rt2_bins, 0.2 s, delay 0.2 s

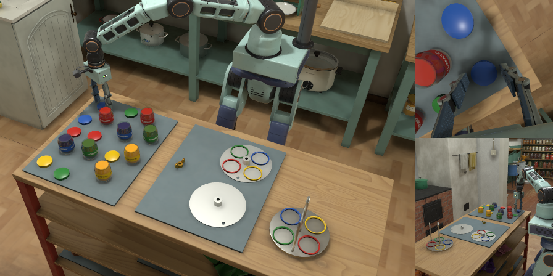R 416 -542 838, 0 0 -100, -34 -94 0, 67. Base. Camera 1588 411 1999, -68 -28 -68, -41 91 3

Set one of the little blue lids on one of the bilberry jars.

0 128 128 127 128 128 128 130 128 128 128
